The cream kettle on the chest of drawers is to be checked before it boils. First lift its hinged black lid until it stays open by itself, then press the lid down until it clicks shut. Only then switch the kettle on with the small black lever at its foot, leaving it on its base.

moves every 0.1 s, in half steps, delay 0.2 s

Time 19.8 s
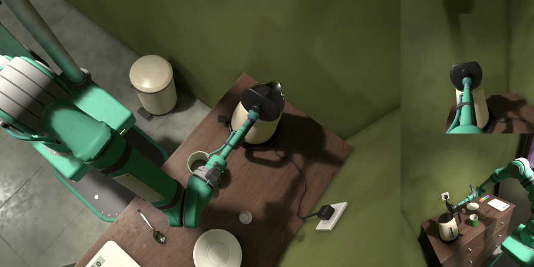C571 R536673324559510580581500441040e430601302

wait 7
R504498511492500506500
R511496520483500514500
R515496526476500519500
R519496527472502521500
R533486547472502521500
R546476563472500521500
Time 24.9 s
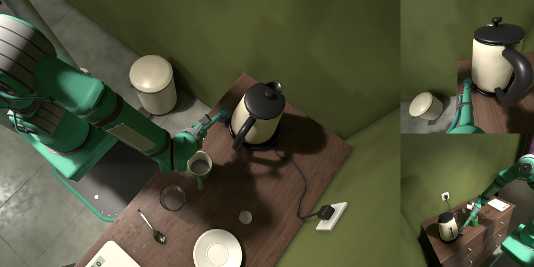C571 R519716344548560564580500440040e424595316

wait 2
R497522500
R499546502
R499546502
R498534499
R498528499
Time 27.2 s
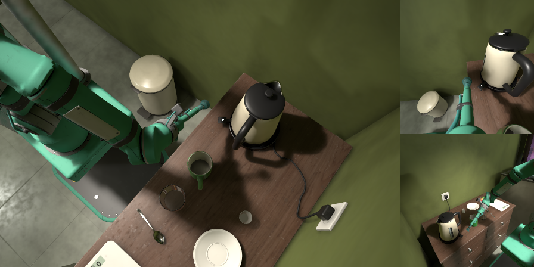C571 R502704346549560563579499439040e404587323

R498498499
hold
hold
hold
hold
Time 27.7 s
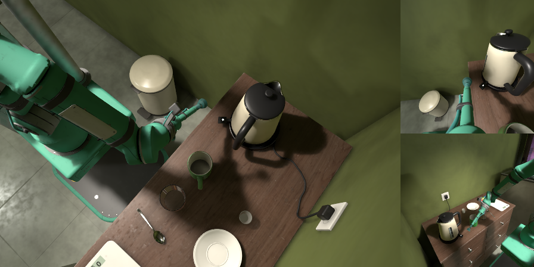C571 R502704346548560564580500440040e404587323

hold
hold
hold
hold
hold
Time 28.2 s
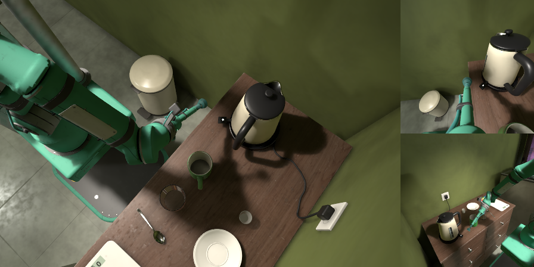C571 R502704346548560564580500440040e404587323

done
